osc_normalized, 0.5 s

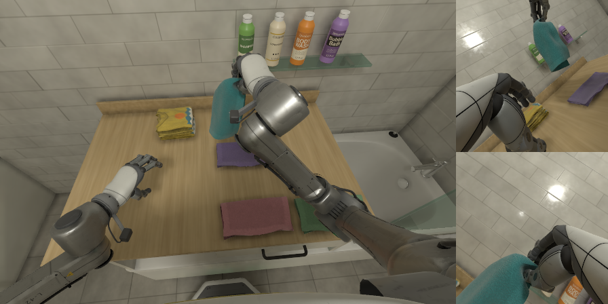R 649 -82 1253, 66 12 -74, 73 13 67, 5, tips 17 43 133, 25 65 136, 7 63 135, -11 58 131. L 489 199 1034, 52 -24 -82, -74 34 -57, 70, tips 12 -8 134, 25 -94 135, 7 -94 135, -12 -94 131. Base. Head -5 52. Camera 153 -9 1589, 60 -5 -80, -8 -100 0

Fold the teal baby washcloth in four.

[-0.046, 0.102, 0.023, -0.022, -0.010, 0.001, 1.00, 0.000, 0.000, 0.000, 0.000, 0.000, 0.000, 0.000, 0.000, 0.000, 0.000, 0.000, 0.000, -0.039, 0.082, -0.010, -0.020, -0.009, -0.001, -0.34, 0.000, 0.000, 0.000, 0.000, 0.000, 0.000, 0.000, 0.000, 0.000, 0.000, 0.000, 0.000, -0.207, 0.599, -0.003, 0.000, 0.000]
